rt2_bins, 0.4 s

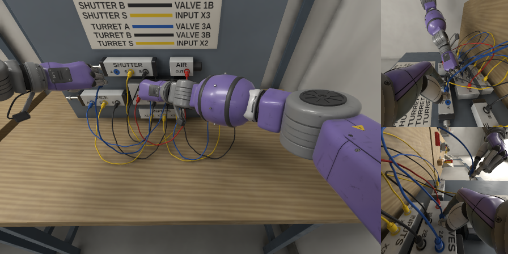R 699 141 169, 83 14 -55, -4 98 20, 0, tips 17 37 124, 16 58 126, 7 45 63, -10 43 56. L 618 270 262, 83 -10 -55, -1 98 -20, 1, tips 15 -36 125, 15 -60 126, 6 -45 64, -10 -42 58. Base. Head 0 45. Camera 161 0 528, 71 0 -70, 0 -100 0

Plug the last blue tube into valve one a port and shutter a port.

0 122 127 128 128 128 128 254 126 109 137 124 148 139 128 127 133 128 127 133 128 128 128 128 128 128 255 128 128 128 128 128 128 128 128 128 128 128 128 128 128 128 128 128
